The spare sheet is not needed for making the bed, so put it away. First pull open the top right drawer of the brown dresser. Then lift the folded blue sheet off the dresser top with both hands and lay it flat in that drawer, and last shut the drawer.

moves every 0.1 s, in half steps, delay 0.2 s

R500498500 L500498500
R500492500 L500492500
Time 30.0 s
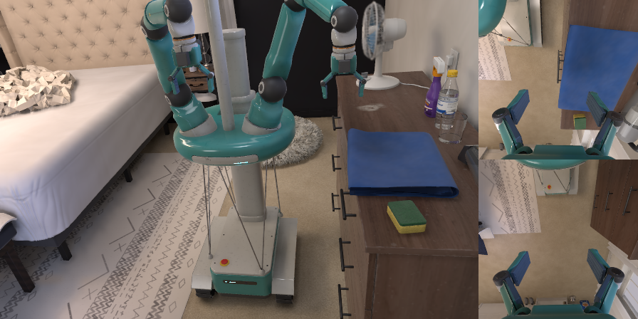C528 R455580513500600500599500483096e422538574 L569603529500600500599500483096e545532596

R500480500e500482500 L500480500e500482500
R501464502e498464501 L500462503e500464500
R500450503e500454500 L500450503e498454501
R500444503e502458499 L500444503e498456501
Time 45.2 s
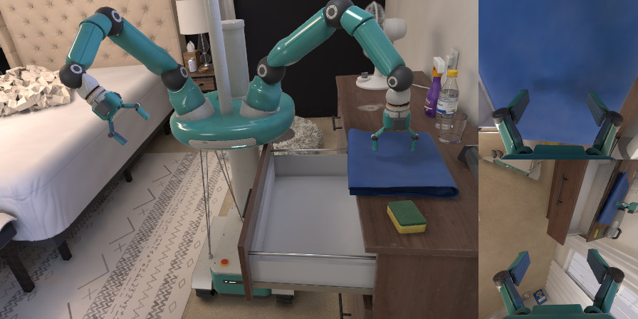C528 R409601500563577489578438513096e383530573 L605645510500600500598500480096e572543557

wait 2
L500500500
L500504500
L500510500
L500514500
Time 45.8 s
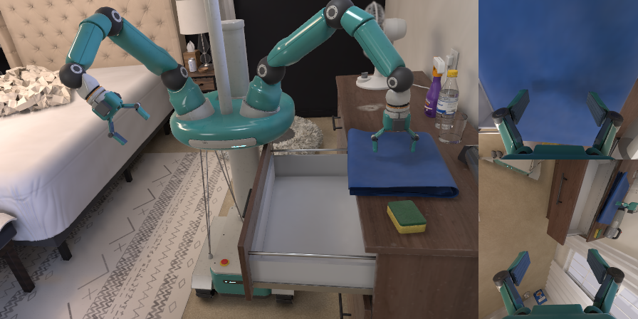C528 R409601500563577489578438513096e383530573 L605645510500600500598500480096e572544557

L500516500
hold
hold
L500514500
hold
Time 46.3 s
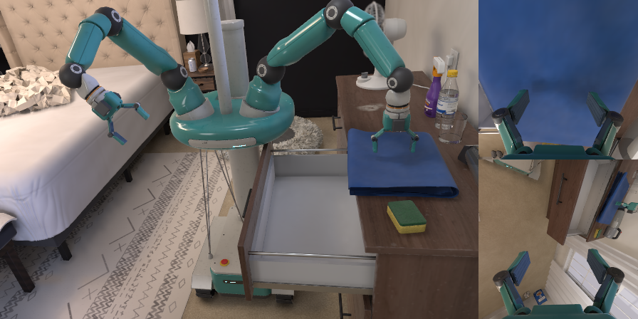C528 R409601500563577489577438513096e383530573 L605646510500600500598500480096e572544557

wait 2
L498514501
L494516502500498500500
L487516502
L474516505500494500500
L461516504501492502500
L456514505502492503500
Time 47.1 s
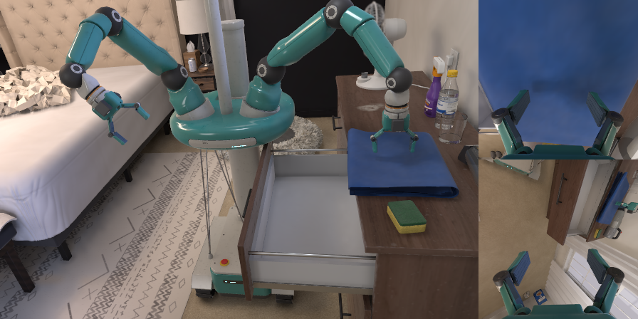C528 R409601500563577489578438513096e383530573 L604646510501600499598499480096e572543557

L458514507502494506500
L466514505502494506500
L475514506
hold
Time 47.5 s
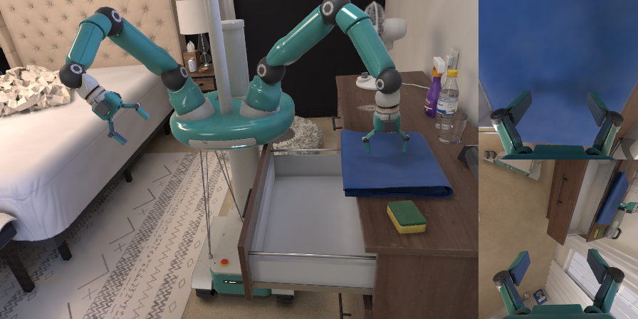C528 R409601500563577489578438513096e383530573 L598646510502600499599498485096e569541558

L486514505
hold
hold
L484508505
L482500506501500504500
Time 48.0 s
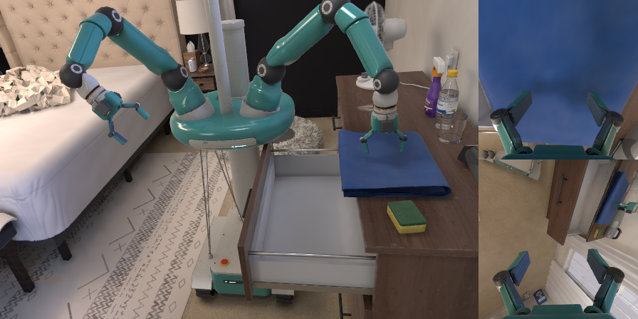C528 R409601500563577489578438513096e383530573 L597646510503600499599497486096e569540558

L478486507500500500500
L477472510500500493500
L482470509498500487500
hold
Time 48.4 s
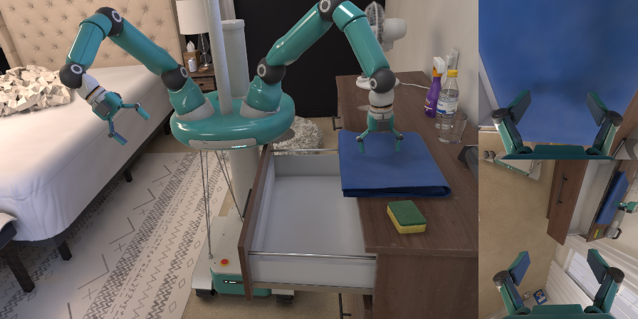C528 R409601500563577489578438513096e383530573 L594644511503600500599497486096e568538559

hold
hold
L497494502499500496500
L492488506498502491500
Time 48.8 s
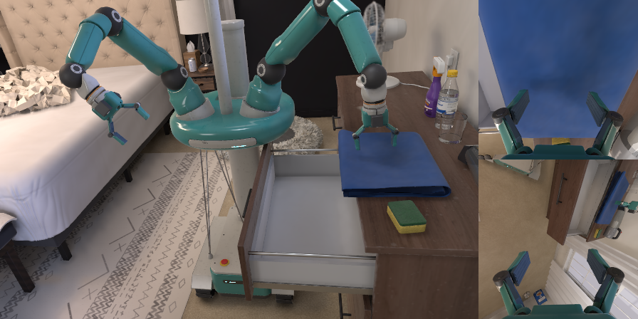C528 R409601500563577489578438513096e383530573 L592642512508600499599492486096e565534561

L487480510498502484500
L484476512498502477500
L478470514496502471500
L471468514495502466500
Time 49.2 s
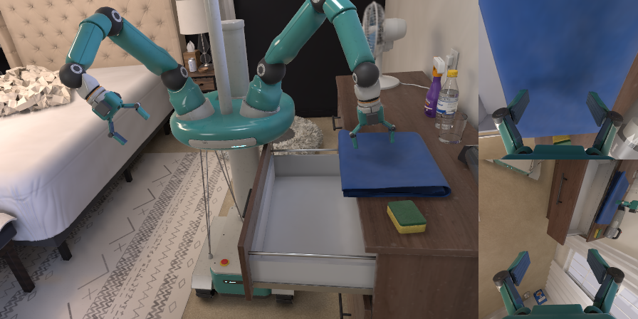C528 R409601500563577489578438513096e383530573 L590639513517599497597483485096e563532562

L466472515495502464500
L462478513495502464500
L456486511494500465500
L452492509492500463500
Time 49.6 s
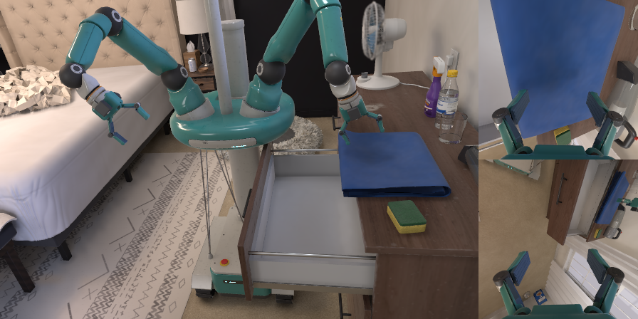C528 R409601500563577489578438513096e384530573 L583633517541591494590459484096e556525566

L447494510492500463500
L447496510494498465500
L450502510494498465500
L454510512494500465500
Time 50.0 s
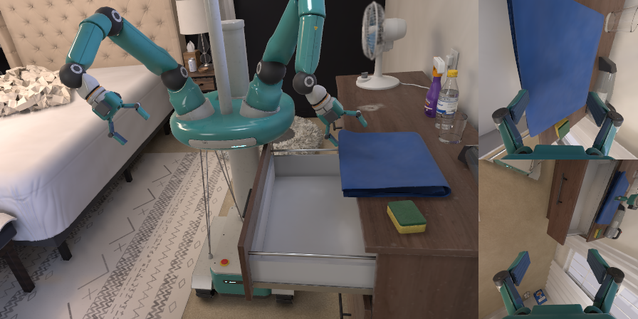C528 R409601500563577489578438513096e384530573 L572632519563577489575436486096e550525561

L461520514494500465500
L465526516494500465500
L469532518494500465500
L473536518492498463500
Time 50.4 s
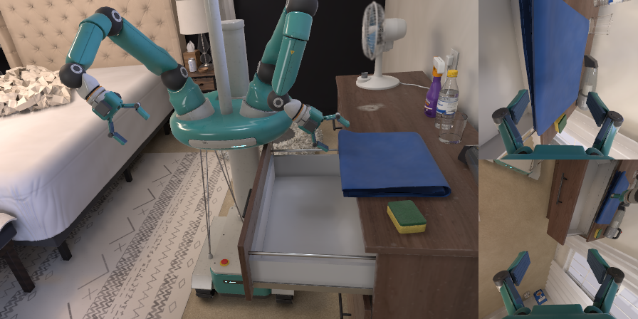C528 R409601500563577489578438513096e384530573 L563635521581557486556418490096e541533544

L479538516492498463500
L482536513494500465500
L488530511494502469500
L496524508495502474500
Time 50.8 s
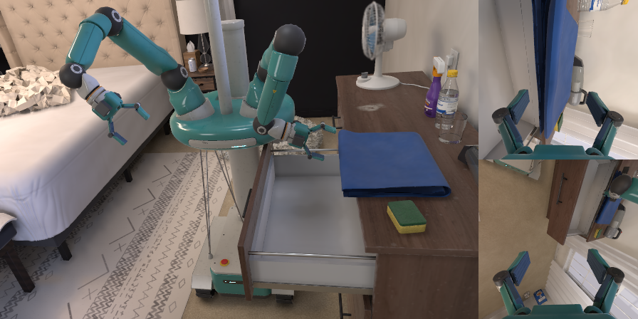C528 R409601500563577489578438513096e384530573 L557643524593533484532406495096e528553524

L501516504497500480500
L501508502499500488500
L501502502499500496500
hold
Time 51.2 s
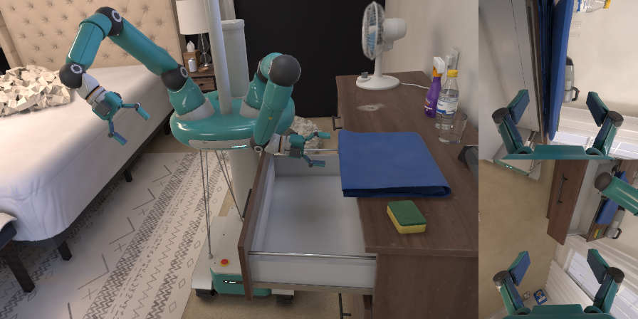C528 R409601500563577489578438513096e384530573 L556648526597515482515401497096e523573516

hold
hold
L509498498500500497500
L520500497
L532504496500500497500
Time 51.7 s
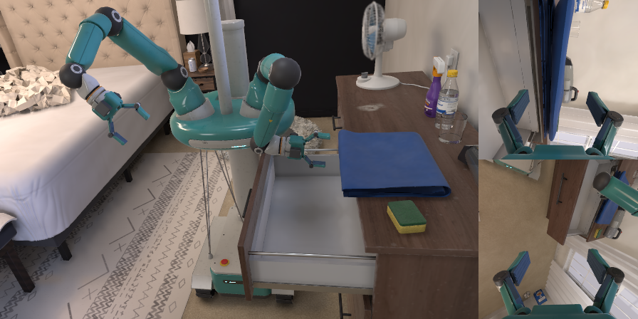C528 R409601500563577489578438513096e383530573 L557648526597514482514401498096e523574516

R503498500 L541504494498500497500
R510502500502502499500 L542504493499500496500
R524508499505504496500 L541504494499500496500
R545516496511508492500 L534504495
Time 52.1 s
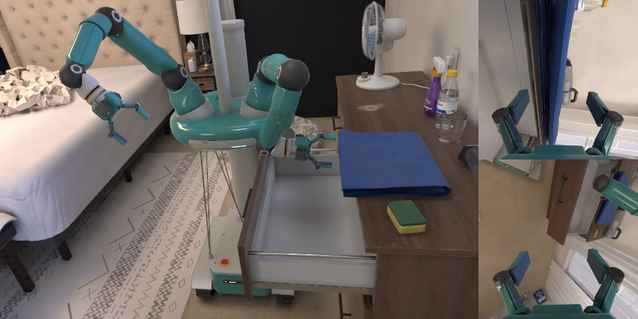C528 R409601500563577489578438513096e384530573 L563649524598512483512401498096e531577516

R565526494516512488500 L525502496499500498460
R583536490519514486500 L513500498500502497460
R594540489521516484500 L504498499499502498460
R599540488520518483500 L500498503500500500460
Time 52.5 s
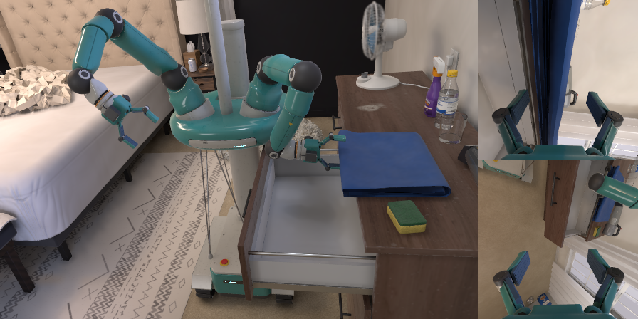C528 R418605499567574491574433504096e385531569 L570650523598509483509400498096e539579518

R597540489521518482500 L500498503500500500460
R597540489522518483500 L501496502500500500460
R599542488522518483500 L500496500500500500460
R599542488521518482500 L494496502500500500490
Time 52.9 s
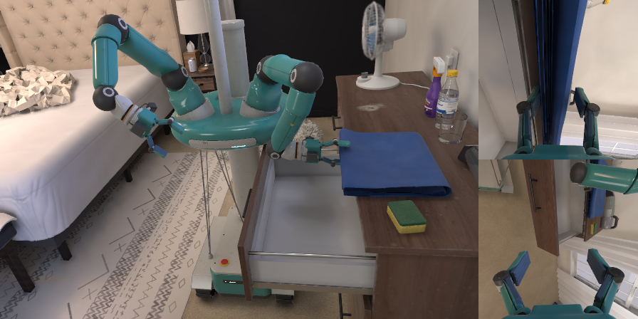C528 R439614496574567494565426484096e391536560 L570651523598509482509400498055e539580518

R596540488521518482500 L485494504500500503490
R596540488521518482500 L469492506502500506490
R596540488521518482500 L456490508502500509500
R596540488520518483500 L446488511500500510500
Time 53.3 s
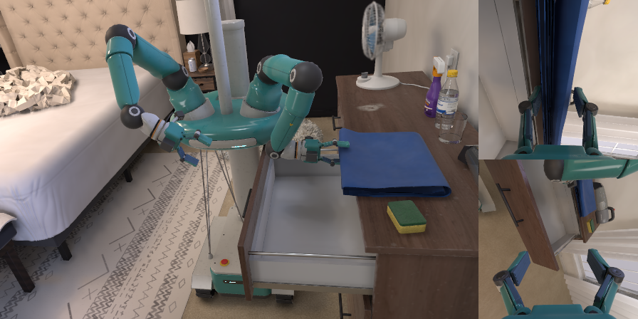C528 R457623494581559494554423466096e399543550 L570651523598510482509400498055e538579517

R596540488520518483500 L440486510501502512500
R590542493520518483500 L437486512502500513500
R584542499518516484500 L437486512502500513500
R576542505515514486500 L434484512501502512500
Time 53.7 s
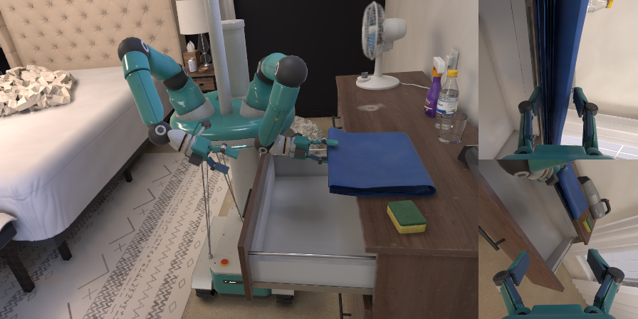C528 R481633491587548492537425445096e410553541 L559649525597518483518402497055e526572517

R568544511514514489500 L434484512501502512500
R562544516514514489500 L441486512501502512500
R560544517512512489500 L450488510501502512500
R555540516510510490500 L465492506500502507500
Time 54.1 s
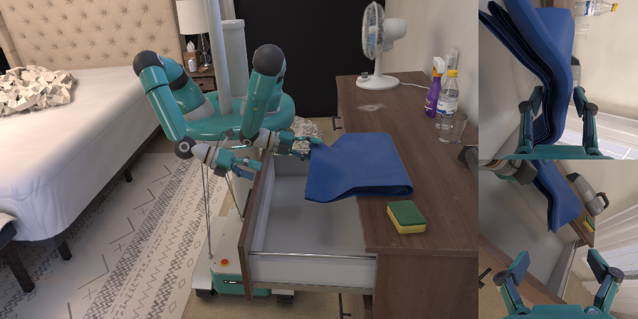C528 R497643492590541489523430433096e420563536 L545647527595528485528404495055e510563520

R545534514508508491500 L478494504501502504500
R533524510505506494500 L490496503
R520514507503504498500
R508504504502502499500
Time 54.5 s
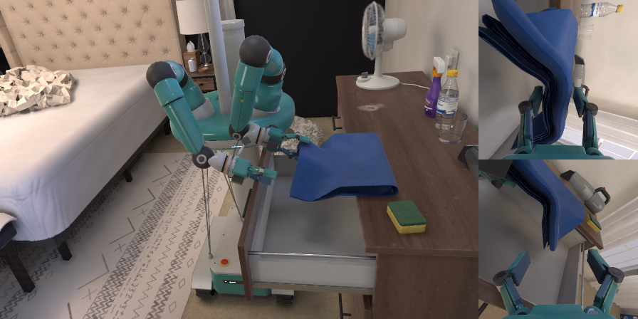C528 R509652495592536485513435425096e429572534 L537645529593534484534406494055e503558523

hold
R500496500
R500496500
hold
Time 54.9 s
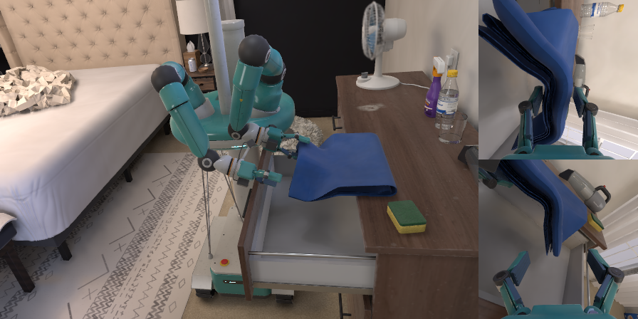C528 R512655496593534484511436424096e431574533 L536645529592535484534406494055e502557523

hold
R510500500
R523504498
R538510494
R544514492
R538512494
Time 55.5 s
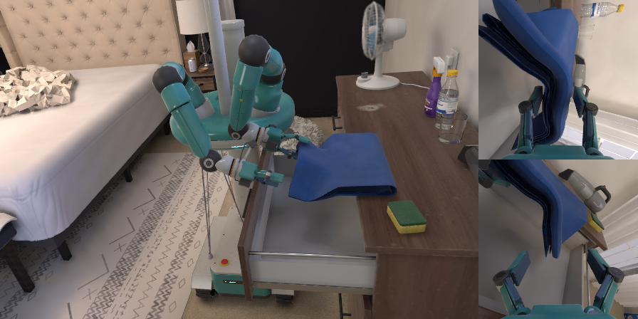C528 R514655495593534484511436424096e433575533 L536645529592535484534406494055e502557523

R528508497
R514502499
R506498501
hold
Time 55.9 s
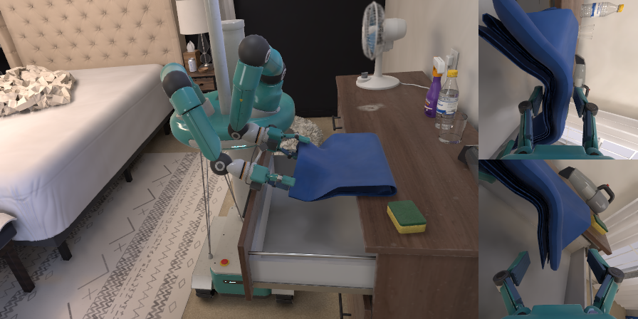C528 R522658494593535484511436424096e439580534 L536645529592535484534406494055e502557523

R498498501500500500460
R498498501500500500460
R500498500500500500460
R501496502500500500460
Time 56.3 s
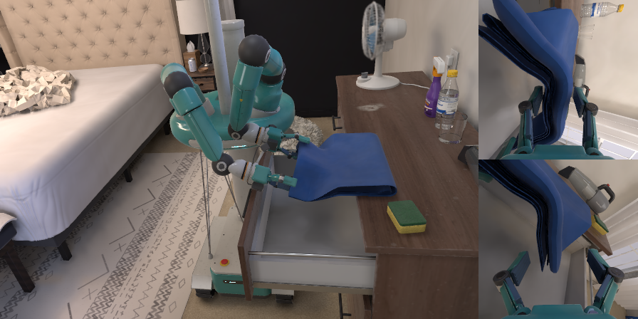C528 R523658493593535484511436424095e440580534 L536645529592535484534406494055e502557523

R501496502500500500460
R500496503500500500460
R501498502500500500490
R501498502500500500490
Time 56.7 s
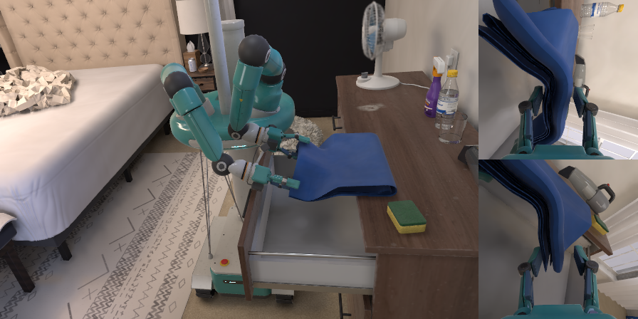C528 R523658493592535484511436424056e440580534 L536645529593535484534406494055e502557523

R501498502500500500490
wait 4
R500490500496498501500 L500490500
R502480496490496500500 L500484500499502498500
R501466492483494500500 L498472501
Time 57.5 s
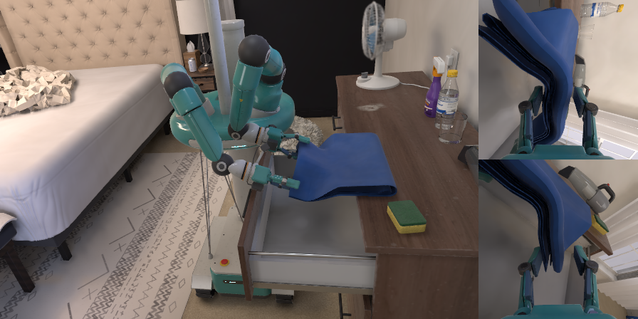C528 R523659493593535484511436424056e440580534 L536645529593535484534406494055e502557523

R503452490478492501500 L498462501
R503440488472490503500 L498454501498502497500
R505432486468490501500 L498450501
R505428486467488502500 L498446501499502496500
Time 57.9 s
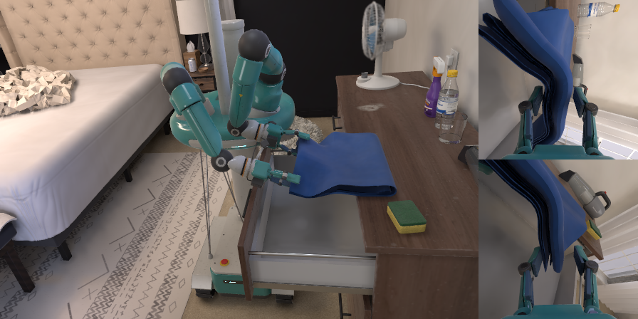C528 R523652492593534484515428432056e440576535 L536641529593534484533406493055e503553525

R506426488467488502500 L497444502499500496500
R506424491467488500500 L498442504498500494500
R506420491467490500500 L500440503497502492500
R506416491466490498500 L498438501497502492500
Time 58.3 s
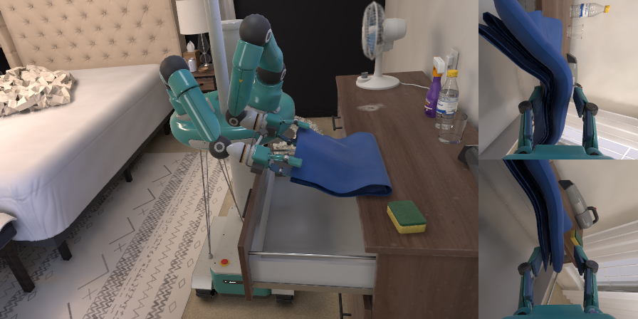C528 R524638489593533484522415452056e439567537 L536631529593533484532406494055e505543531

R507416492466490498500 L498436501497502492500
R505422494468492497500 L498442504496502491500
R504436495470494497500 L498454504496502491500
R502472496476496495500 L497486502496502491500
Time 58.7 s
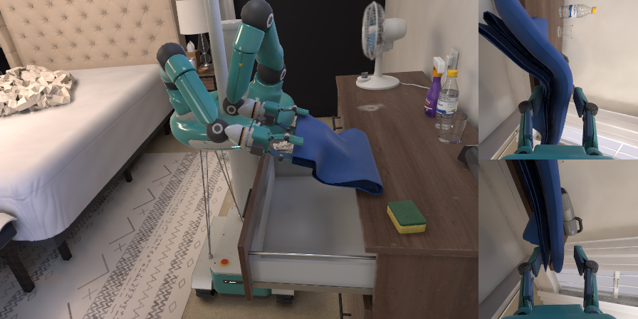C528 R526621487594529484525406477056e438558540 L536619529594529484529404494055e508534538

R500510497484496495500 L497518502496502491500
R499552496491498494500 L497554500498502491500
R501582494495500496500 L500580500
R501598494 L500594500499502496500
